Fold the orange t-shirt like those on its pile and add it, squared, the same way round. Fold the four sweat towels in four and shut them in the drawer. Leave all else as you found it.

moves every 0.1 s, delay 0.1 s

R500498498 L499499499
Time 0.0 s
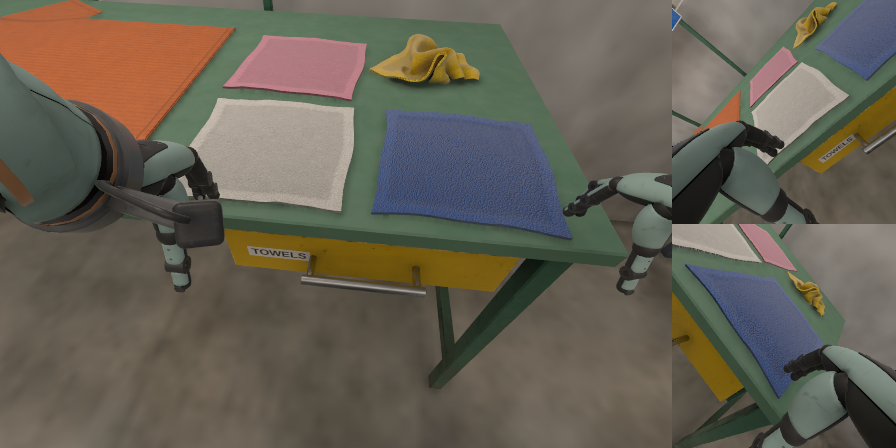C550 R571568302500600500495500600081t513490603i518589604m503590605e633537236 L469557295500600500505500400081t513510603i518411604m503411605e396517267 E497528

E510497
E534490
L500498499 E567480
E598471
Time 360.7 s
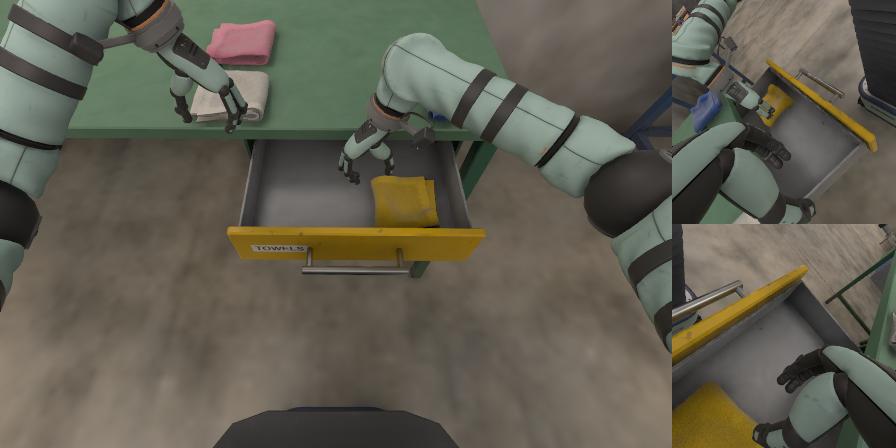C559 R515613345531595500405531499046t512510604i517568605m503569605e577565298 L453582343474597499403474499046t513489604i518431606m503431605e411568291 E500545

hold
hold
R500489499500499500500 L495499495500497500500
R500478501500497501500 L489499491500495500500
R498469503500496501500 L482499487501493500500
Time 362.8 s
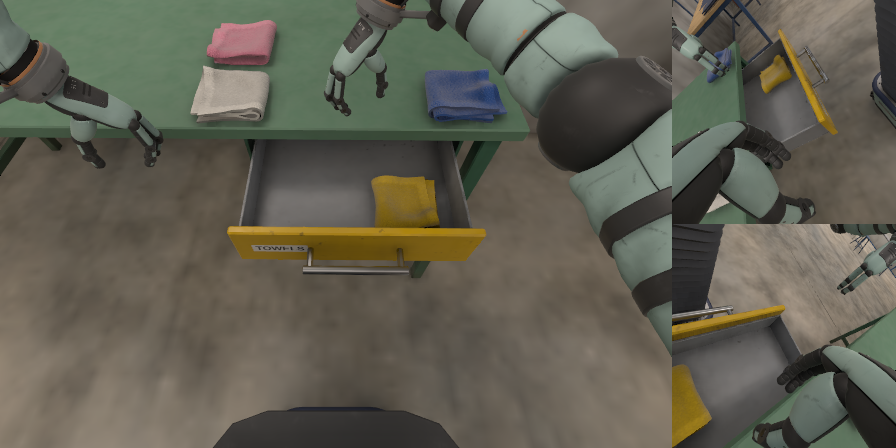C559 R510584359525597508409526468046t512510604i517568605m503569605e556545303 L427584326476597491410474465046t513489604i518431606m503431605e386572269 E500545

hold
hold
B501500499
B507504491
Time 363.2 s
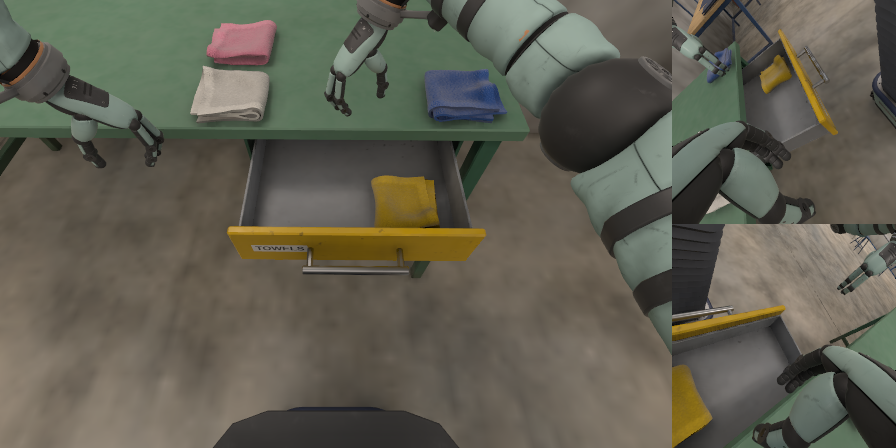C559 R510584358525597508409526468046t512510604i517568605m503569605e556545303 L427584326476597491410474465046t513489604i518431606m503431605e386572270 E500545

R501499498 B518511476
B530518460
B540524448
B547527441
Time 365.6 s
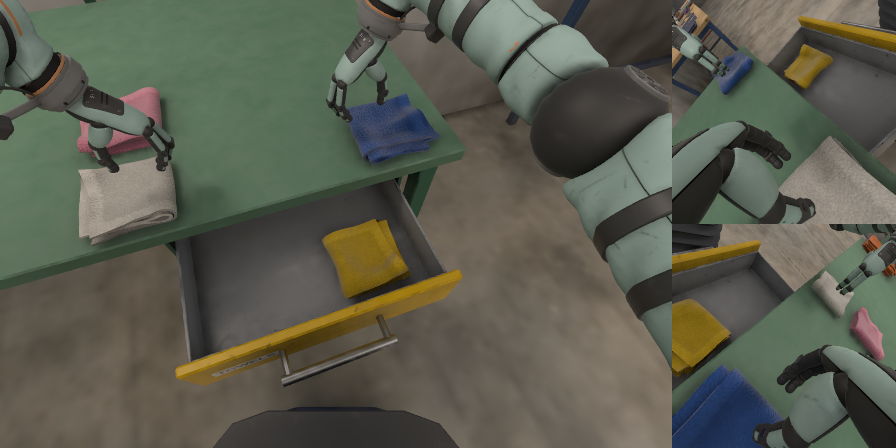C559 R511590360525597508408526470046t512510604i517568605m503569605e555548303 L429590328476597491410474465046t513489604i518431606m503431605e389576270 E500545

R503510501 L505511503
R502505499 L503505501
hold
L501498499
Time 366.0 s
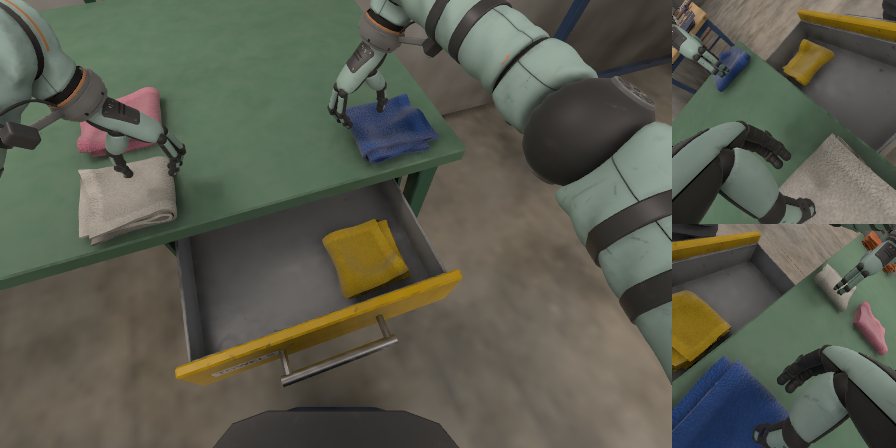C559 R511593361524597508408526470046t512510604i517568605m503569605e554549302 L430593330476597491410474465046t513489604i518431606m503431605e391579270 E500545

hold
R502499498500501500500
hold
hold
R501498497 L501498499
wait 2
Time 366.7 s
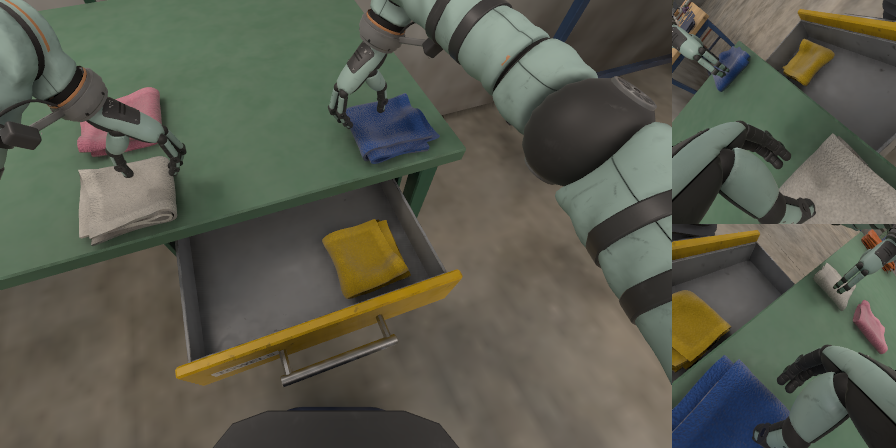C559 R511594361525597508408526471046t512510604i517568605m503569605e554549303 L430593330476597491410474465046t513489604i518431606m503431605e391579271 E500545

R501503498 L501504499
R501509498 L501509499e508511500
R501512497 L501511499
R501513497 L501513499
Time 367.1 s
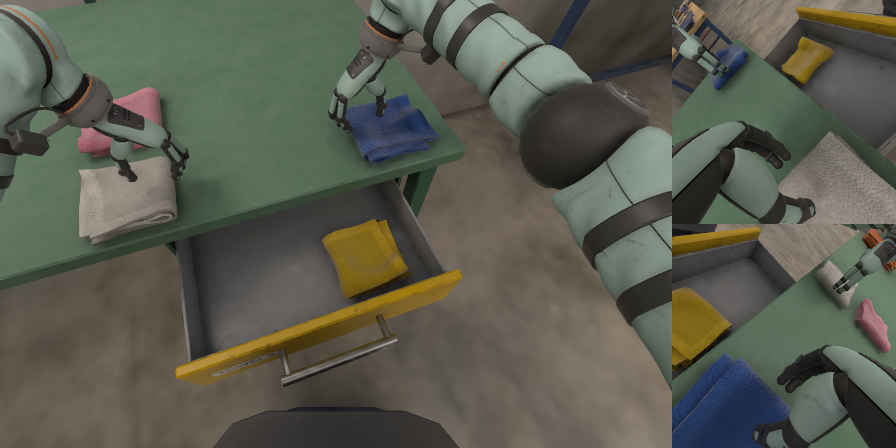C559 R511598361525597508408526471046t512510604i517568605m503569605e554551302 L430597330476597491410474465046t513489604i518431606m503431605e393582270 E500545

R501512497 L502512499
R501509497 L502510499
R501505497 L501505499
hold
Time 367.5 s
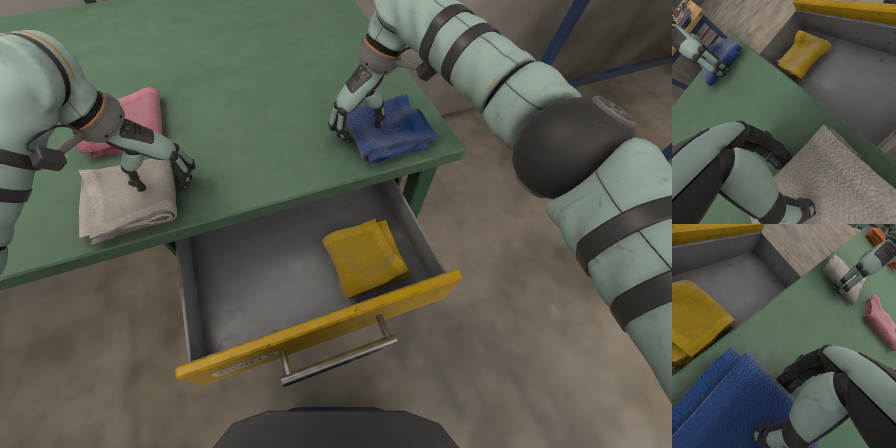C559 R511602361525597508408526471046t512510604i517568605m503569605e553554302 L430602330476597491410474465046t513489604i518431606m503431605e394586268 E500545

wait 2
R502498498t500506500i500495500m500495500 L500498498t500495500i500505500m500505500
R503498498 L499498498
R503498498i500495500 L499498498i500505500m500505500
R503498498t500504500i500495500m500495500 L499499498t500496500i500506500m500505500
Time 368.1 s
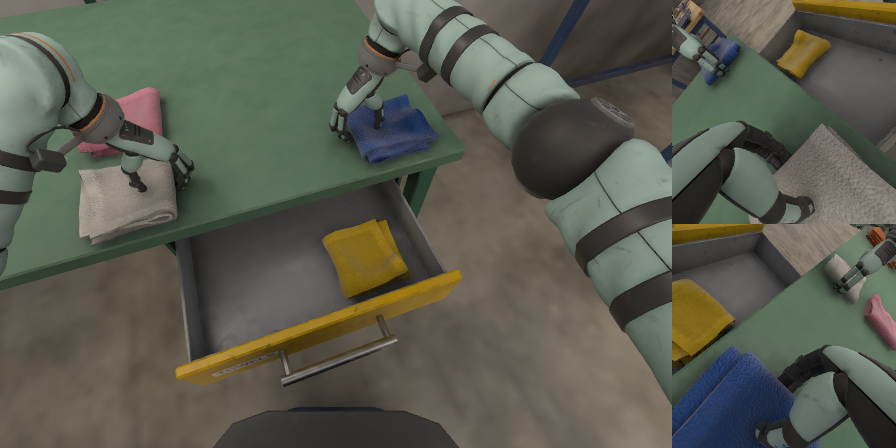C559 R511602361525597508408526471038t512514604i517564605m503565605e553554302 L430602330476597491410474465038t513486604i518435606m503435605e394586268 E500545

R503498498t500504500i500495500m500495500 L498499499t500496500i500506500m500505500
R503498498i500495500 L498498499i500506500m500505500
R504498498t500504500i500495500m500495500 L499498498t500496500i500506500m500505500
R504499499t500504500i500495500m500495500 L499498498i500506500m500505500
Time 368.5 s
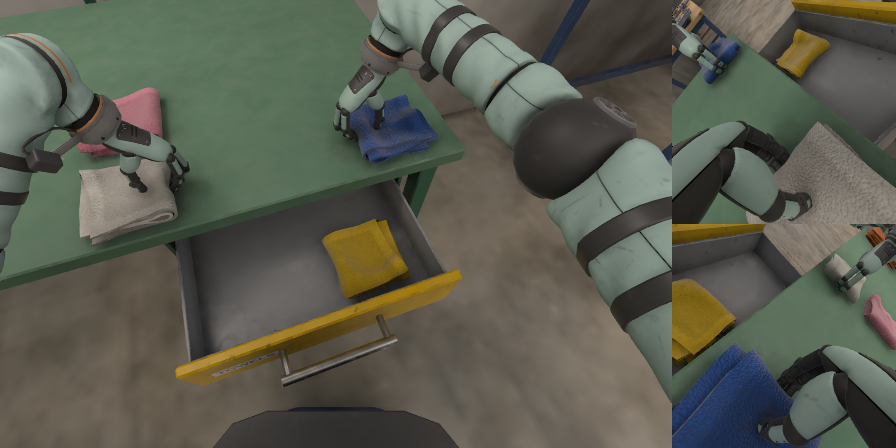C559 R512602361525597508408526471030t512517604i517559605m503560605e554554302 L429602330476597491410474465029t513483604i518442606m504441605e393586267 E500545

R503499499t500504500i500495500 L499498498t499496500i500506500m500505500
R503498498t500504500i500494500m500495500 L498498498t500496500i500506500m500505500
R504498498t500505500i500494500m500495500 L498499498t500496500i500507500m500505500
R504499498t500505500i500494500m500495500 L499499498t500495500i500507500m500505500
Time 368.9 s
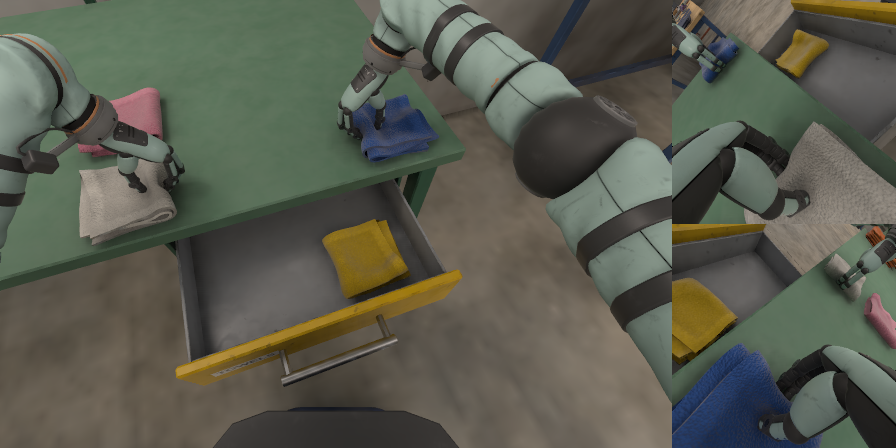C559 R513602362525597508408526471022t513519605i517553606m503555605e554554302 L428602329476597491410474465021t513480604i518448606m504446606e392585267 E500545

R503499498t500505500i500493500m500495500 L499498498t500495500i500508499m500506500
R503499498t500506500i500493500m500495500 L498498499t500494500i500508499m500506500
R504499498t500506500i500492500m500495500 L498499499t500493500i500508499m500506500
Rt500507499i500491498m500494499 L499499498t500495499i500508498m500507499
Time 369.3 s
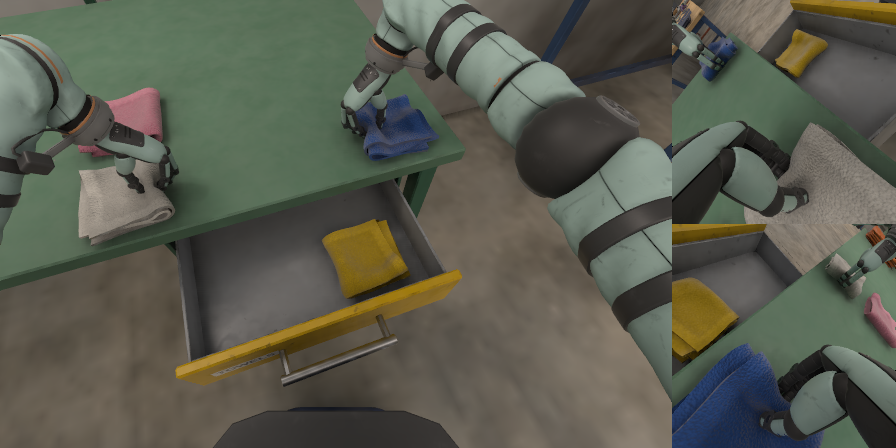C559 R514602362525597508408526471015t513522605i518548607m503550606e554554302 L427602329476597491410474465013t512478605i518453606m504452606e392585267 E500545

Rt500503499i500490497m500494499 Lt500497499i500508498m500507499
R502499498i500495499m500493499 Li500504499m500508499
Rt500504499 Lm500507499
Rm500494499 Lt501487498i499507498m500503498
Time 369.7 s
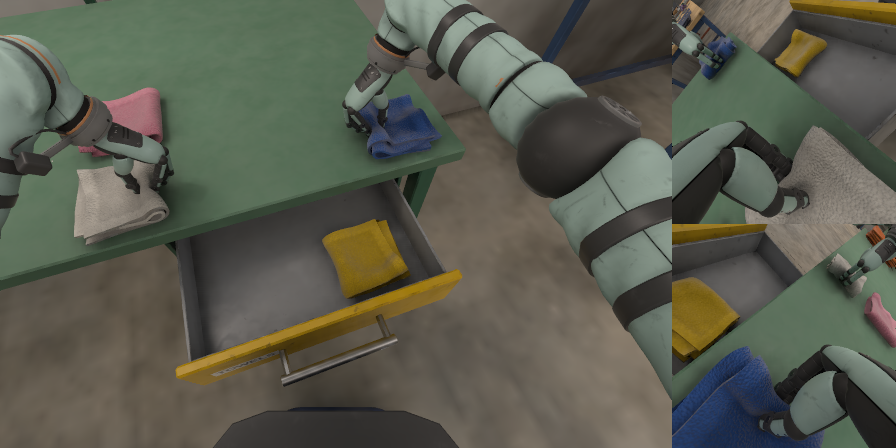C559 R515602362525597508408526471013t513519605i518543606m503545606e554554302 L427602329476597491410474465011t512481605i519458606m503457607e392585266 E500545

Rm500493499 Lt503476493i498514494m501506495
Rt500512498i499493497m500496498 Lt504466487i496520489m501509493
Rt501524494i498485494m501493496 Lt505465485i497521488m501511493
Rt503534487i497479489m501490493
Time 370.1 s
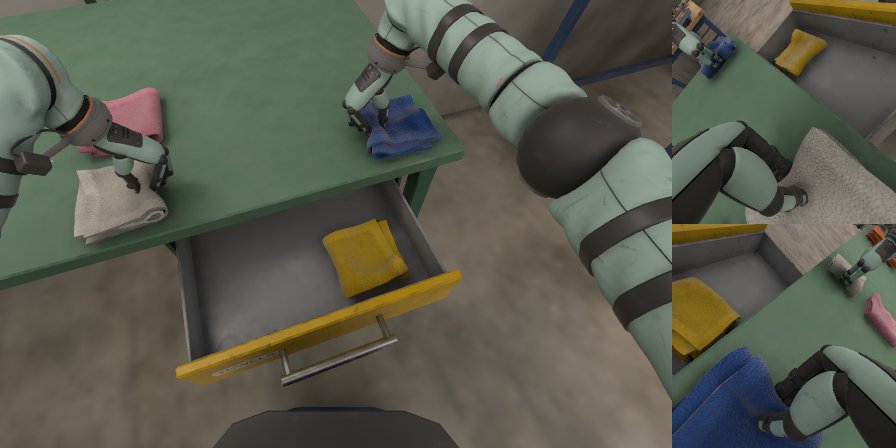C559 R515602362525597508408526471011t513519605i518542605m503543606e554554302 L427602329476597491410474465006t511477605i517459605m504458605e392585266 E500545

Rt503535485i497479488m501489493 Lt505467486i497520489
hold
R501498498t503532486 L500498499t505467486
R502494498500500499500m498490494 L500494499500500501500i496521488m502511494
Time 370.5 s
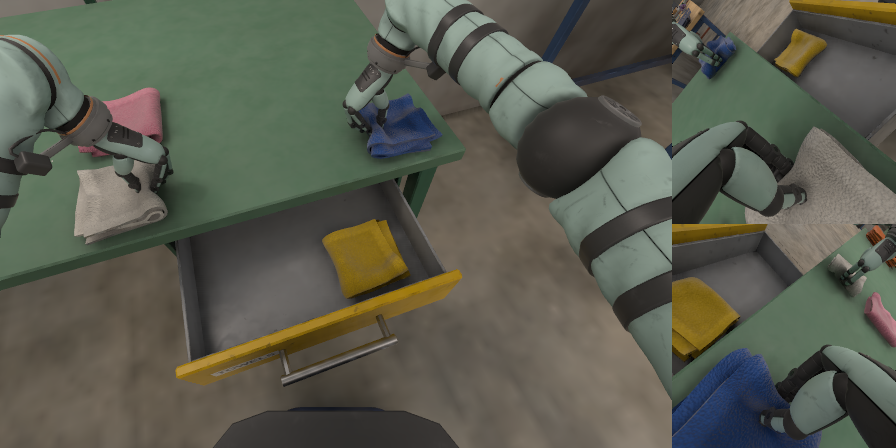C559 R515602362525597508408526471005t514523605i518541605m506542605e554553302 L427602329476597491410474465006t511477605i518460605m502458605e391585266 E500545

R503489498501500498500 L499488498499500502500t505466485e500494506
R505484498501500498500 L497484498499500502500e497489506
R506481499501500498500t502532486 L496481498499500503500m501512494e494484506
R507479499501500497500 L496479497499500503500
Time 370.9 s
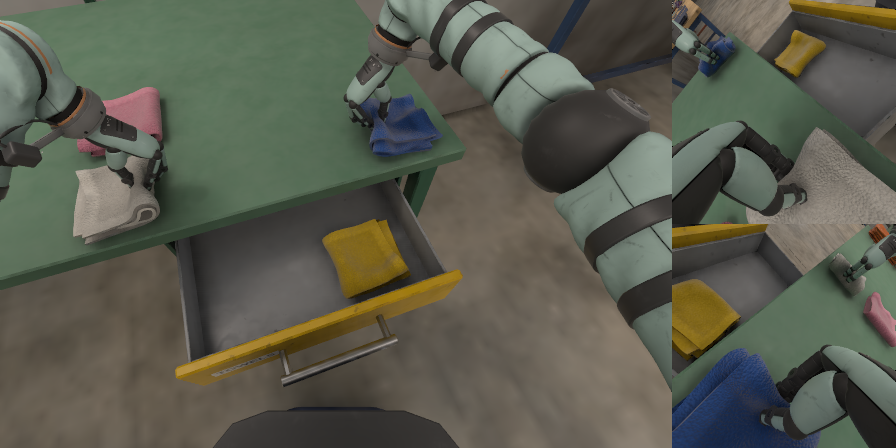C559 R516597363527596508409529471005t514524605i518541605m505542605e555550302 L425597328473596490411471466005t512477605i518460605m504458606e389580268 E500545

R507480498501500496500m499489494 L495480496499500503500
R506484499501500497500i496479488 L495483497499500503500t505465485
R506487499501500498500 L497487497499500502500
R504492498 L498492498m502512494
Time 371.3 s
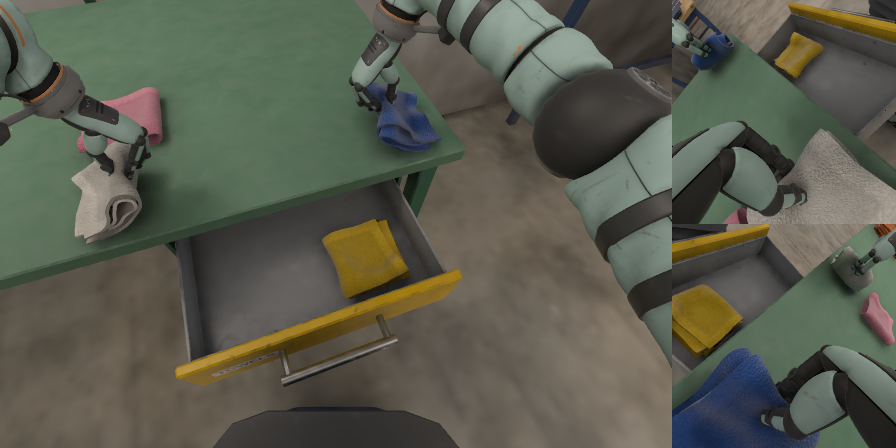C559 R518590364532594510410533472005t514524605i518541605m504542605e556546303 L423590327469594488412467466005t511477605i518460605m502459606e386572269 E500545

hold
L501498499
hold
Lm500512493
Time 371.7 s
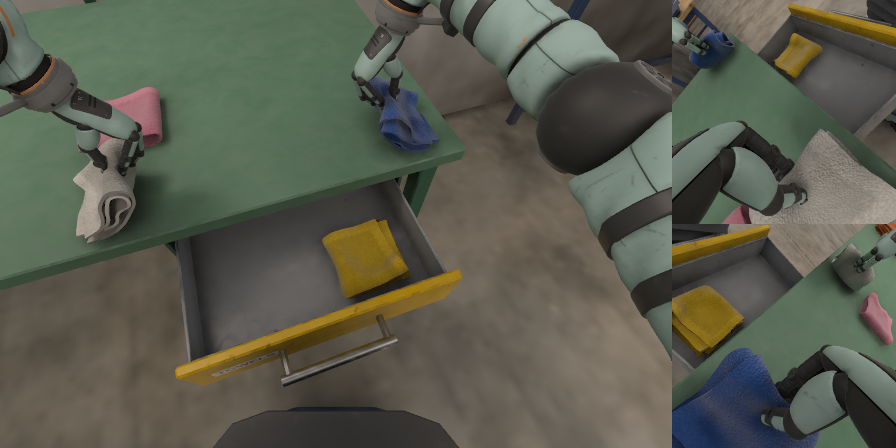C559 R519589364532594510410534472005t514524605i519541605m504542605e556546303 L423589327469594488412466466005t512477605i518460605m504459606e386572269 E500545

hold
R502496498 L501496499500500501500
R503491498 L500491499
R503486498500500499500 L499486499
R503483498 L499483498500500501500
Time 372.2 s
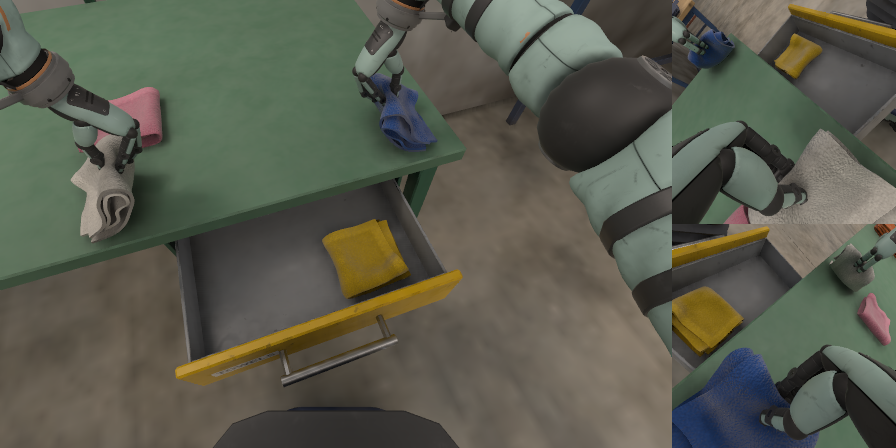C559 R519586364533594510410534472005t514524605i519541605m504542605e555544303 L422586327468594488412466466005t512477605i518460605m503459606e385569269 E500545

R504480498501500499500 L499479498
R505476498 L498476498499500501500e499484506
R507475497500500498500 L496474495499500502500e498482504
R510475494501500497500 L495474491499500502500
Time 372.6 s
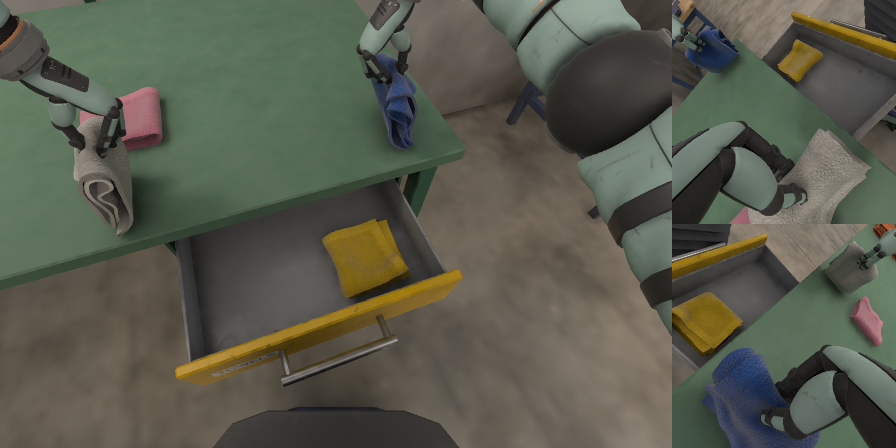C559 R521576364535593511411536472005t514524605i519541605m504542605e553538303 L421576326466593487413464467005t512477605i518460605m503459606e383561270 E500545

R514477489501499498500 L496477484499500502500
R518483481500499499500 L501483476499500502500
R520489475500499499500e542503497 L506489471
R520494473500499499500 L507493469500500502500
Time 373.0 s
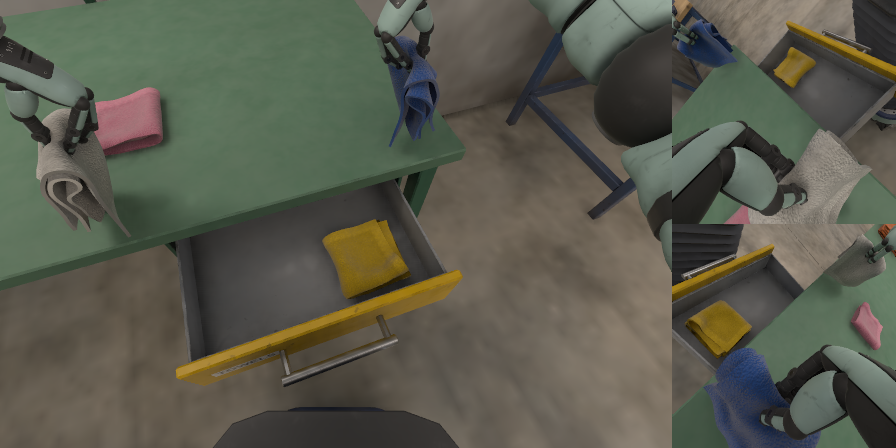C559 R528569358537592513413539471005t514524605i519541605m504541605e569538302 L420569317464592486414461467005t512477605i518460605m503459606e378553265 E500545

R520496473500499499500 L507495468
R520497474500499499500 L506497468499500501500e492496486
R520499474 L506499469
R520502474499500499500 L506501470
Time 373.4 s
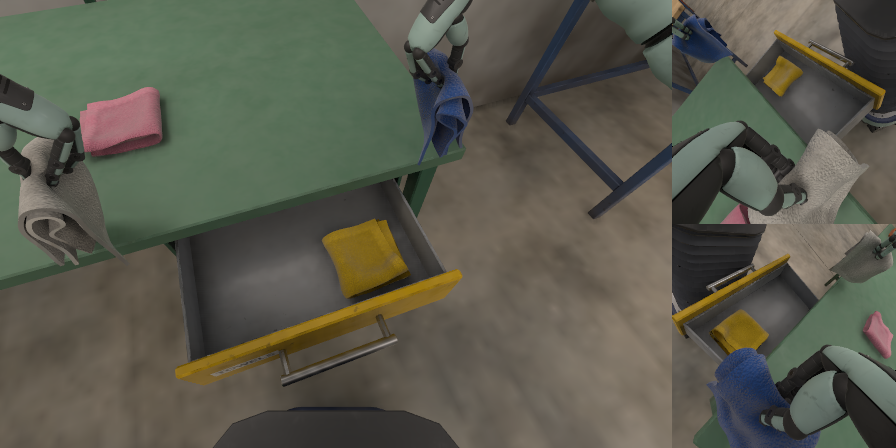C559 R537568347538591514414541470005t514523605i519541605m504541605e586539298 L423568303462591486415459467005t512477605i518460605m503459606e373550258 E500545

R521504475 L505503470499500501500
R520506475499499500500 L505506471e494501485
R519509476 L505509472499501500500e495506486
R518512478500499499500 L505512474499501500500e496508487
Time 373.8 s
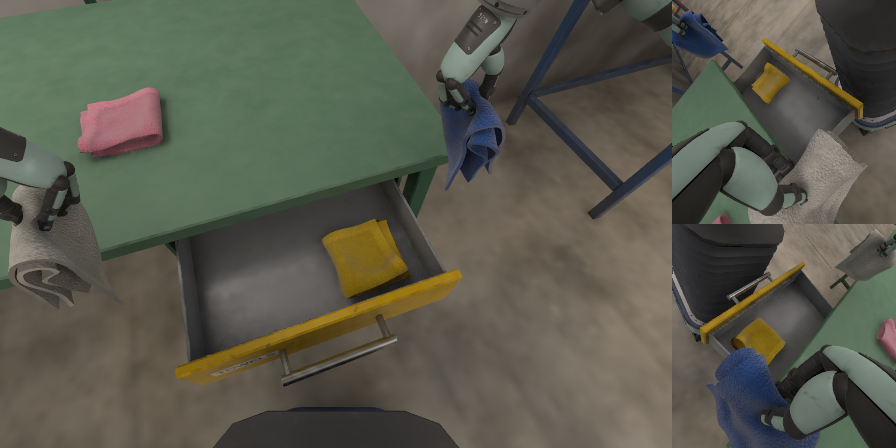C559 R545571336539591514414541470005t514523605i519541605m504541605e598541292 L425572291461591486415459468005t512477605i518461605m503459606e370550250 E500545

R515517481 L505516478499501501500e498512491
R510523487 L504522486499500501500e500519494
R506527493499500499500 L503527493499500501500e502524497
R503526496 L502526496e503524498
